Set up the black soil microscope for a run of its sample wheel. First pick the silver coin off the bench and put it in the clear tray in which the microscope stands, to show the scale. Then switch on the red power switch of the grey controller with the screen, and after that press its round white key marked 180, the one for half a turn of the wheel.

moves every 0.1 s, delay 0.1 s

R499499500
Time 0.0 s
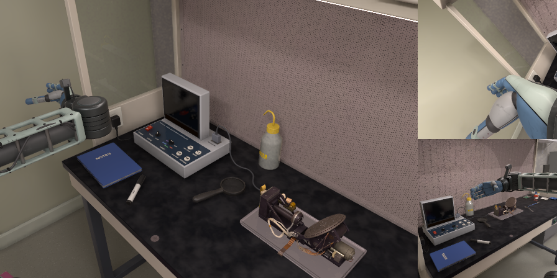C534 R393613471401506515515510598080t513490603i518589604m503590605r489590602l476588586e365615361

Rm500499500
Ri498500500m500484499r500491501l500498501
Ri496500500m500463488r500464495l502480506
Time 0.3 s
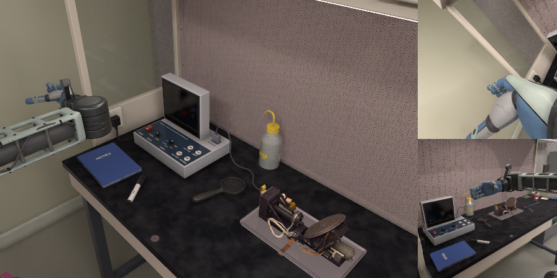C534 R393612471401506515515510598080t513490603i517589604m503586605r489588602l476587586e365615361

Ri496500500m501453468r502446473l505455497
Ri497500500m502464463r502456456l506448473
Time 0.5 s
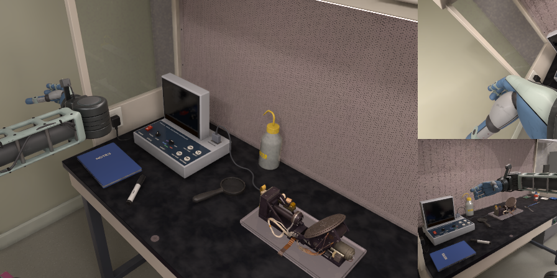C534 R393612471401506515515510598068t513490603i514589604m504553593r489554596l478566591e365615361

Rm501484473l503467461
Rm501496488l502489470
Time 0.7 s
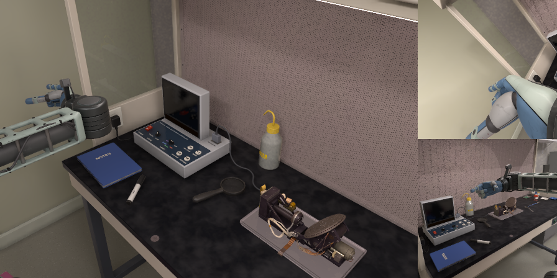C534 R393612471401506515515510598061t513490603i513589604m505538572r491534569l482535574e365615361

Rm500499494l500500486
Rm500500496r500501496l501500495
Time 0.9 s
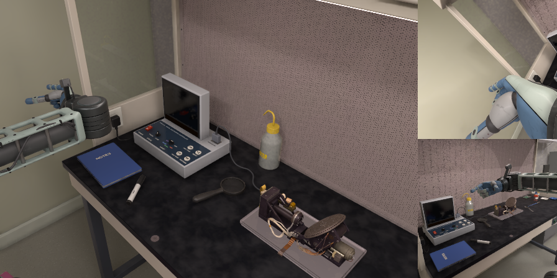C534 R393612471401506515515510598060t513489603i513589604m505537565r491533559l482532553e365615361

Rm500500497l500501497e504501496
Rr500501497l500500499e510501491
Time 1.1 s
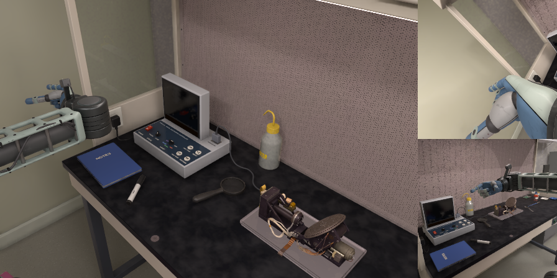C534 R393612471401506515515510598061t513489603i513589604m505537563r491534557l482532551e366615360

Rl500500499e514502487
R500499499e516502487
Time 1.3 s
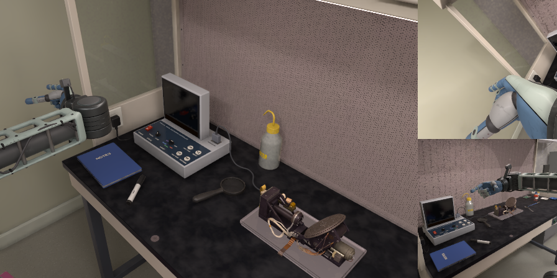C534 R393612471401506514515510598061t513489603i513589604m505537562r491534556l482533550e367616359

Re516503487
Re517503487
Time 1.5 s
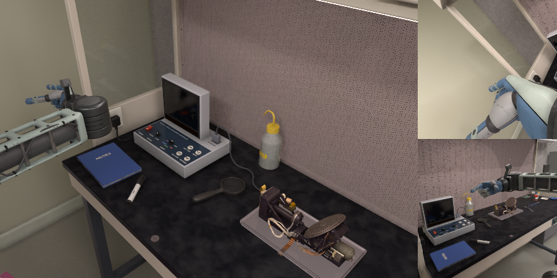C534 R393612471401506514515510598061t513489603i513589604m505537562r491534556l482532550e373616355

Re518504487
Re518504487
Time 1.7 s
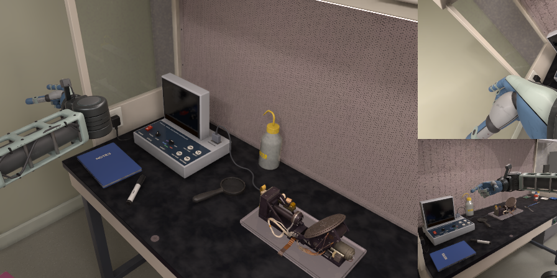C534 R393612471401506514515510598061t513489603i513589604m505537562r491534556l482532550e375617353

R499500499e519504487
Re520505487
